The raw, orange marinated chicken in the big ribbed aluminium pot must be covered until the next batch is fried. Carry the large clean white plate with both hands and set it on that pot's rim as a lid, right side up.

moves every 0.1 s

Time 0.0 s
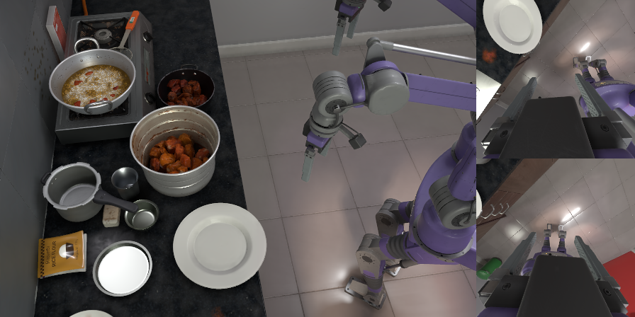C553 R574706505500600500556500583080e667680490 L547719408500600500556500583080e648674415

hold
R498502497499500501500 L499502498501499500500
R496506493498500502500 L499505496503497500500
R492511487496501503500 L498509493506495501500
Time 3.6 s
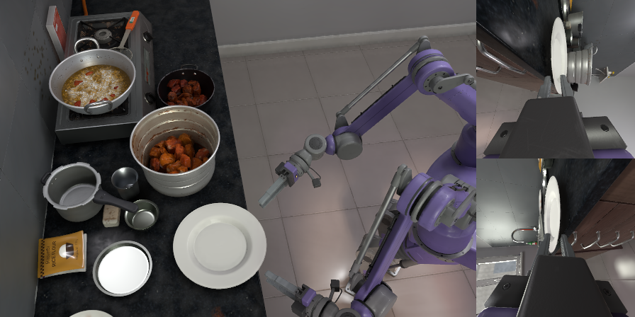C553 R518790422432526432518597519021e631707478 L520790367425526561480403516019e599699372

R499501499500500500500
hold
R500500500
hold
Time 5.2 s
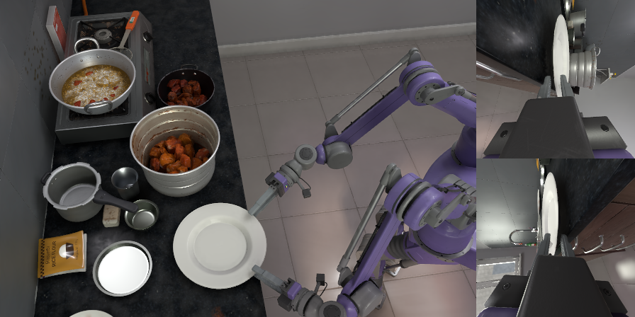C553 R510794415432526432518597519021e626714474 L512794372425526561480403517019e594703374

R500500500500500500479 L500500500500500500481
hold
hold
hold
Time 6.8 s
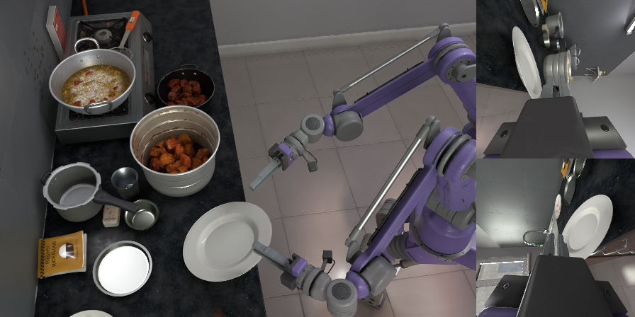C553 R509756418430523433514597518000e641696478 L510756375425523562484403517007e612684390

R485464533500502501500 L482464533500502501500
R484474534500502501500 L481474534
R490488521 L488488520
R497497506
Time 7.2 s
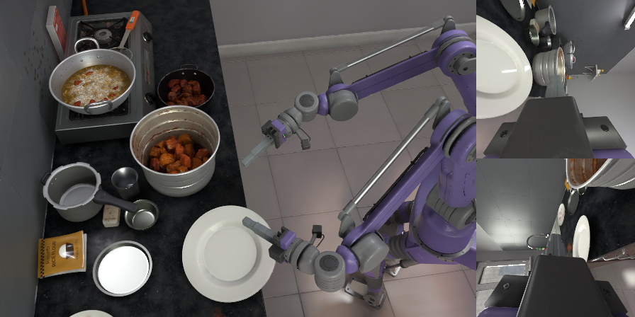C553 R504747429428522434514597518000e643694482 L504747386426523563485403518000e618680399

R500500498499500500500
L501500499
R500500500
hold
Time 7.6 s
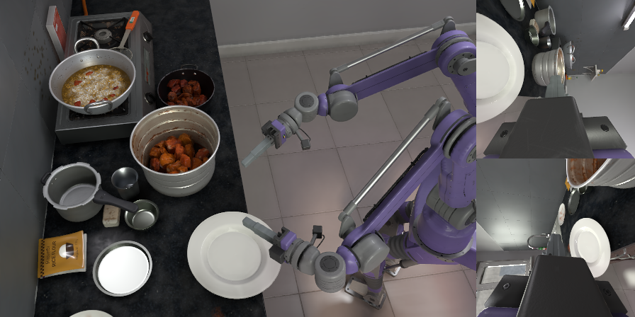C553 R504747429428522434514598517000e643694482 L505747386426522563485403517000e618680399

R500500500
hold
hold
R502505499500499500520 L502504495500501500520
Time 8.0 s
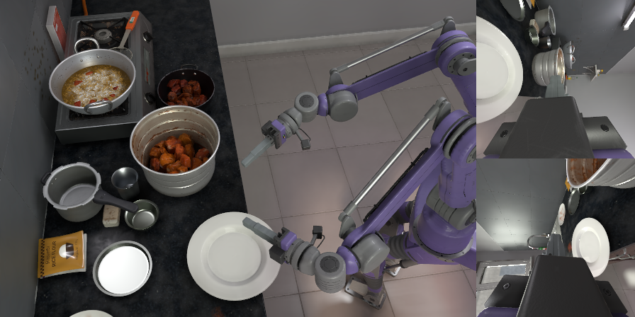C553 R504747429428522434514598517000e643694482 L505747385426522563485403517000e618680399

R505511498 L505508488500502500500
R509519496500498499500 L508514478500504499500
R512526494500497499500 L512519471500505499500
R514532494500496499500 L515525465500506499500
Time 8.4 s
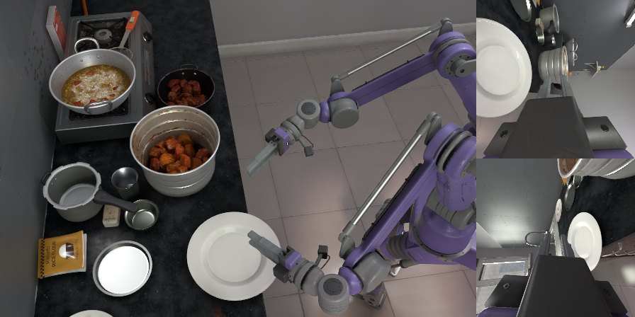C553 R508756427431522431514597518020e642695481 L509754375429523567486403518020e613683392

R515536493501495499500 L516529462500507498500
R516538491501495498500 L516532461500508498500
R515538490500495498500 L516534462499508499500
R515537490500495498500 L515537464499508499500
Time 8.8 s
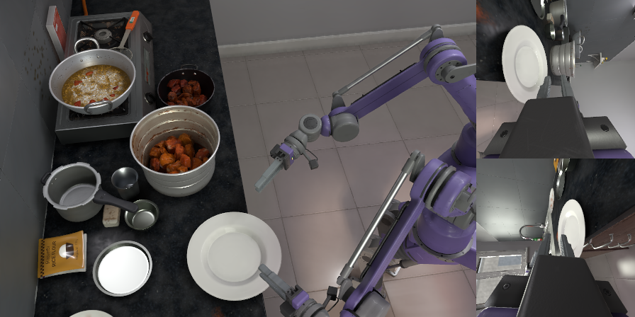C553 R515772423436524427515597519020e637700481 L516768359438524574486403520020e605693376

R515537491501495499500 L513540468500508498500
R514535491501495499500 L510540475500507498500
R512531491500496498500 L507539483500506499500
R509523493500497498500 L503532491499505499500
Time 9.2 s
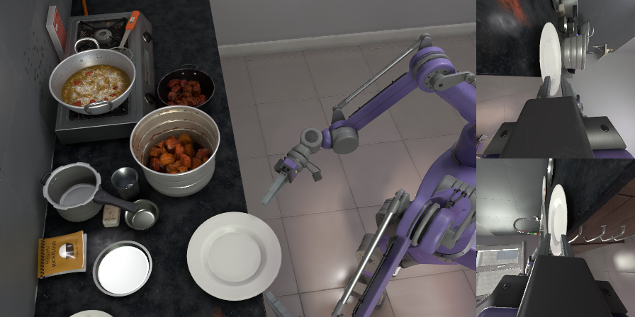C553 R520786419441525423515597520020e631706480 L520784350446525580487403521020e599707362

R506517495 L500524497499504499500
R504511497501498500500 L499515501
R503507498 L499510502500501499500
hold
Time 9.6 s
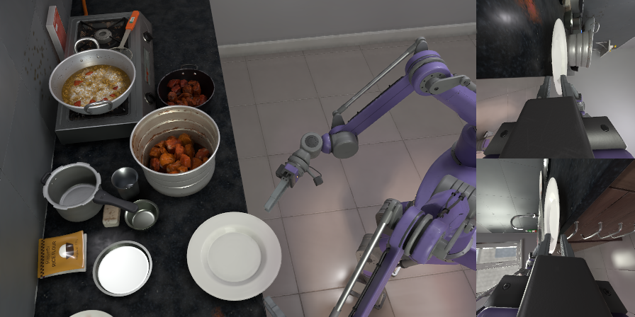C553 R522790418443526422515597521020e629709479 L520791350449526582486403522020e596712359

L500501501
R500500500
hold
hold
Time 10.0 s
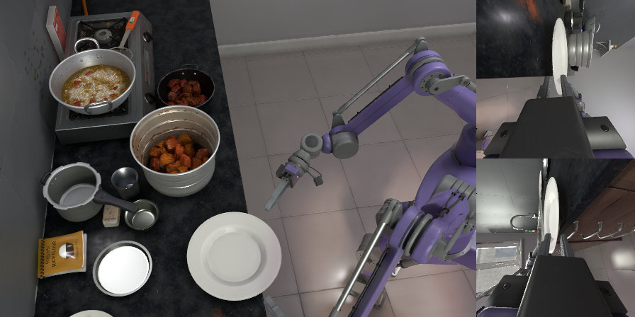C553 R522791418443526422515597521020e629709479 L520790350449526582486403522020e596712359

R497503496 L497503503
R495505492 L495505507
R493506489 L493506510
R492505489 L493505512
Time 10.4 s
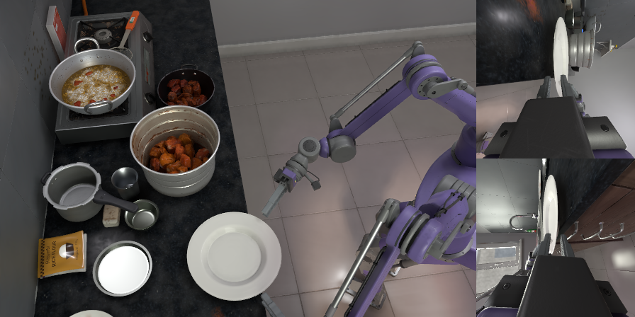C553 R520793415443526422515597521020e628711478 L518792353449526582486403522020e595713360

R492504489 L493504512
R493503490 L494503511
R494502492 L495502508
R495501494 L496501505
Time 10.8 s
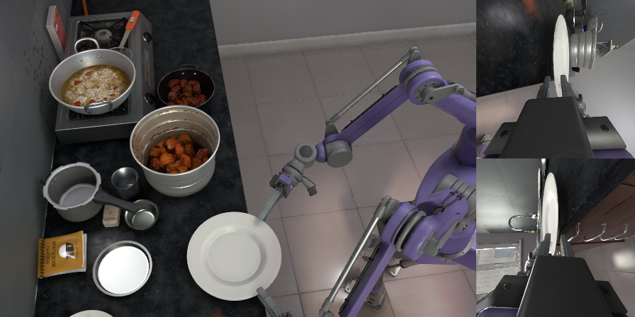C553 R517794411443526422515597521020e626714475 L515794357449526582486403522020e593713362

L498501503
hold
R500500500
R500500500500500500480 L500500500500500500480
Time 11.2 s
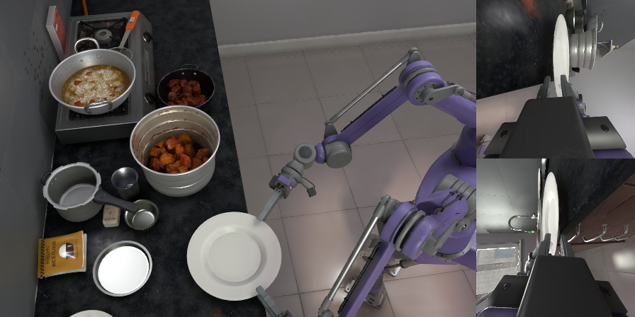C553 R517794410443526422515597521020e626714475 L515794358449526582486403522020e593713362

hold
hold
hold
hold
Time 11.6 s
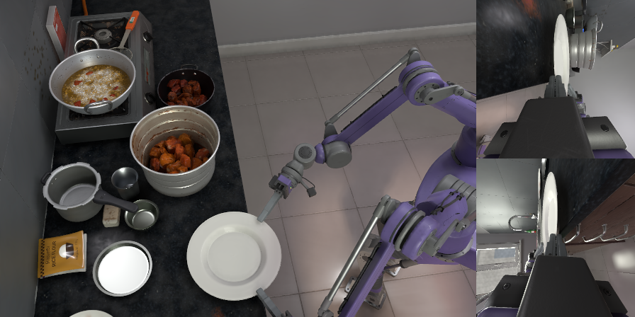C553 R517794410443526422515597521000e626714475 L515794358449526582486403522000e593714362

hold
hold
hold
R500496500 L499496501
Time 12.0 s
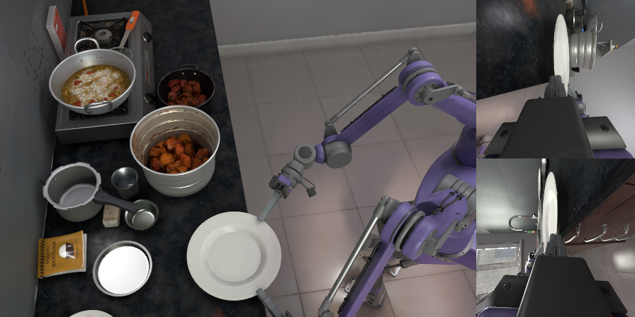C553 R517794410443525422515597521000e626714475 L515794358449526582486403522000e593714362

R499492501 L499491501
R497487503 L497486503500500501500
R494484506500500502500 L494484506500500502500
R491483509 L491483509499500502500
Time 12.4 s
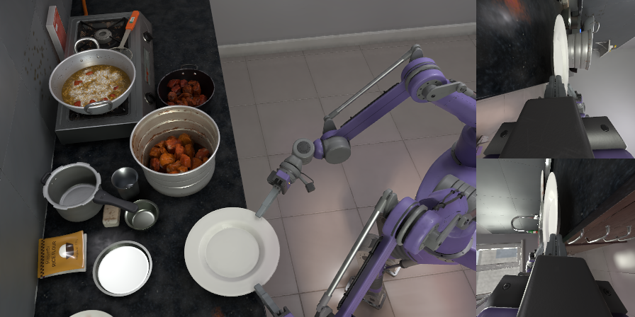C553 R515788412443525422515597520000e627712476 L513788359449525582487403521000e593711364

R488483511501500502500 L488483511499500502500
R487484511501500502500 L487484511
R488487510501500502500 L488487510500500502500
R491491509 L490490508
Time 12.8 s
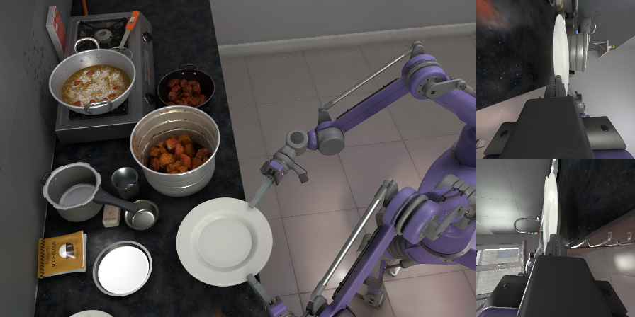C553 R509782416443524422513597520000e627711478 L507782364448524582488403521000e593707368

R493494506 L493493506499500502500
R497497503 L497496503
hold
hold
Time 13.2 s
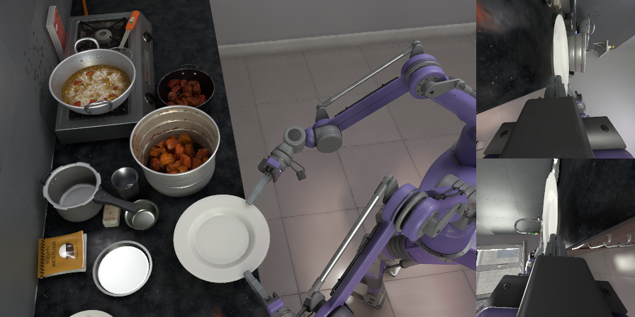C553 R508781417443524422513597520000e627711479 L506781365448524582488403522000e593706370

R500499500501500502500
hold
hold
R500493500 L500493500
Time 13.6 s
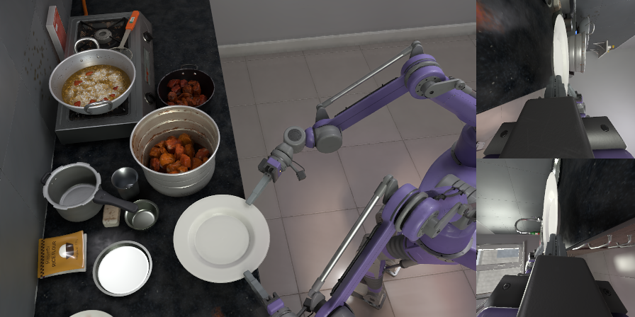C553 R508781417443524422512597520000e627712479 L506781365448524582489403522000e593707370

R500485500 L500485500
R501475501 L501475501
R501467502 L501467502
R500460504502501501500 L499459503
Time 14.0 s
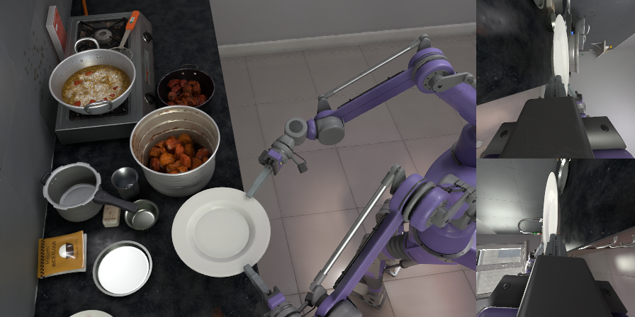C553 R508770418443524422513597521000e631706479 L506770365448525582488403522000e596701373

R498456506 L496456506499501502500
R495457512501502501500 L492457512499502502500
R492461519500503501500 L488460519500502501500
R489468527500503501500 L483468527500503501500
